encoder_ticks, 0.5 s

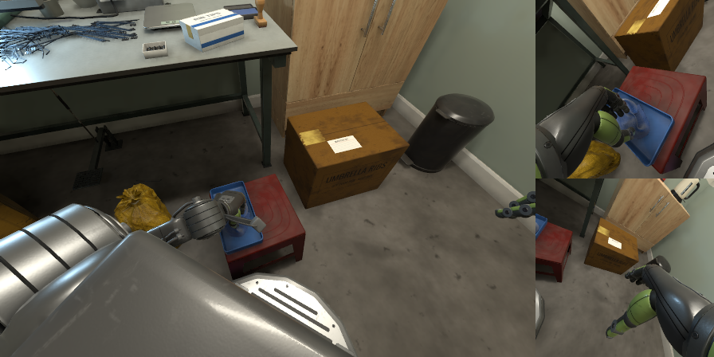R joints 100 84 -74 139 -89 75 -147, 342 -251 686, 0 0 -100, 91 41 0, 96, tips 15 -12 123, 21 106 124, 4 106 125, -13 107 122, -28 104 102. L joints -19 40 -19 144 -2 -87 58, 293 242 411, 0 -1 -100, -95 -30 0, 30, tips 15 -24 124, 21 -69 125, 4 -69 125, -13 -70 122, -28 -72 109. Torso joints 22. Camera 84 34 982, 53 28 -80, 46 -89 0
3185,3009,1206,3625,1036,2897,375,96,15,-12,123,21,106,124,4,106,125,-13,107,122,-28,104,102,1831,2502,1833,3683,2022,1057,2703,30,15,-24,124,21,-69,125,4,-69,125,-13,-70,122,-28,-72,109,22

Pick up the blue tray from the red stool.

3185,3009,1207,3625,1037,2897,375,96,15,-12,123,21,106,124,4,106,125,-13,107,122,-28,104,102,1872,2348,1747,3673,1822,865,2807,30,15,-25,124,21,-69,125,4,-69,125,-13,-70,122,-28,-72,109,21
